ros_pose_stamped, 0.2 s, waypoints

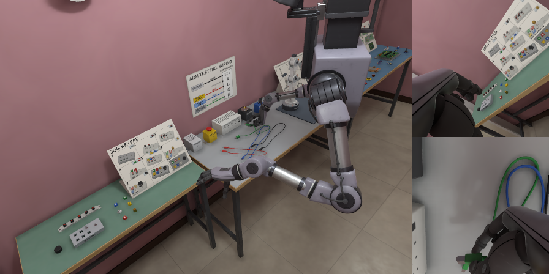R 418 -406 71, 82 50 -28, -31 -2 -95, 0, tips 15 36 124, 21 57 125, 5 45 63, -12 43 56, -28 41 51. L 442 382 263, 43 27 -86, -89 26 -37, 96, tips 15 12 123, 26 -105 124, 5 -106 125, -16 -106 122, -40 -102 103. Base. Camera 161 1093 1067, 30 -76 -58, -95 -28 -12
right_pose: {position: {x: 0.4176, y: -0.4059, z: 0.0714}, orientation: {x: -0.668, y: 0.441, z: -0.254, w: 0.543}}
right_gripper: {position: 0.0003}
right_thumb: {thumb_x: 0.0149, thumb_y: 0.0356, thumb_z: 0.1238}
right_index: {index_x: 0.0213, index_y: 0.0572, index_z: 0.1249}
right_middle: {middle_x: 0.0050, middle_y: 0.0447, middle_z: 0.0628}
right_ring: {ring_x: -0.0118, ring_y: 0.0427, ring_z: 0.0557}
right_little: {little_x: -0.0278, little_y: 0.0405, little_z: 0.0509}
left_pose: {position: {x: 0.4417, y: 0.3825, z: 0.2632}, orientation: {x: -0.609, y: 0.749, z: -0.032, w: 0.261}}
left_gripper: {position: 0.0960}
left_thumb: {thumb_x: 0.0150, thumb_y: 0.0120, thumb_z: 0.1231}
left_index: {index_x: 0.0259, index_y: -0.1054, index_z: 0.1244}
left_middle: {middle_x: 0.0050, middle_y: -0.1062, middle_z: 0.1253}
left_ring: {ring_x: -0.0161, ring_y: -0.1063, ring_z: 0.1217}
left_little: {little_x: -0.0397, little_y: -0.1020, little_z: 0.1032}
base: {forward: 0.0000, left: 0.0000, turn_left: 0.000}

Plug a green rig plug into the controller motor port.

right_pose: {position: {x: 0.4137, y: -0.4183, z: 0.0653}, orientation: {x: -0.584, y: 0.490, z: -0.281, w: 0.583}}
right_gripper: {position: 0.0000}
right_thumb: {thumb_x: 0.0188, thumb_y: 0.0499, thumb_z: 0.1188}
right_index: {index_x: 0.0203, index_y: 0.0434, index_z: 0.1190}
right_ring: {ring_x: -0.0117, ring_y: 0.0428, ring_z: 0.0556}
right_little: {little_x: -0.0276, little_y: 0.0407, little_z: 0.0509}
left_pose: {position: {x: 0.4419, y: 0.3829, z: 0.2634}, orientation: {x: -0.609, y: 0.748, z: -0.032, w: 0.261}}
base: {forward: -0.0002, left: 0.0000, turn_left: 0.000}
